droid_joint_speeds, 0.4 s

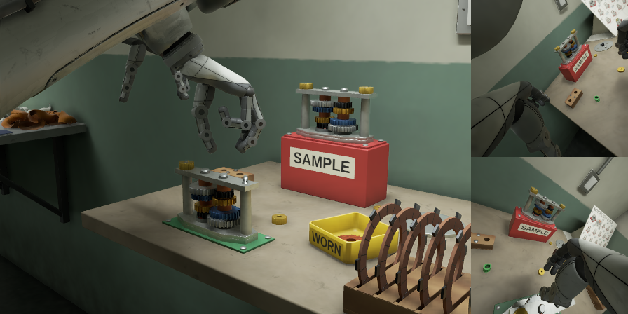R joints 119 12 -82 72 -98 91 -82, 546 207 134, 0 -1 -100, 97 -25 0, 32, tips 15 27 134, 26 74 136, 7 75 135, -11 43 71. L joints 18 85 20 125 84 -94 37, 500 480 189, 0 0 -100, -100 0 0, 104, tips 9 10 133, 25 -112 135, 6 -113 135, -11 -113 131. Torso joints 507. Camera 236 -559 303, 38 90 -23, 92 -39 -1

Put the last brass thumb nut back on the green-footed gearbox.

[-0.24, 0.25, -0.02, 0.12, -0.17, -0.47, -0.64, 0.70, 0.000, 0.000, 0.000, 0.000, 0.000, 0.000, 0.000, 0.000, 0.000, 0.000, 0.000, 0.000, 0.00, 0.00, 0.00, 0.00, 0.00, 0.00, 0.00, 0.00, 0.000, 0.000, 0.000, 0.000, 0.000, 0.000, 0.000, 0.000, 0.000, 0.000, 0.000, 0.000, 0.000]
